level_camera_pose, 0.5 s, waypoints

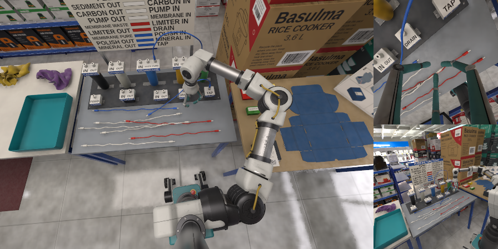R 14 828 459, 0 100 0, 45 0 -89, 33, tips 0 -23 200, 20 11 200, -20 12 199. Base. Camera 1736, -1 93 36, 100 1 0
R504707365500600500545500411033t500500500i500500500m500500500 B500500500

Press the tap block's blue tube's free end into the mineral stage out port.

Rt500499500 B491644499
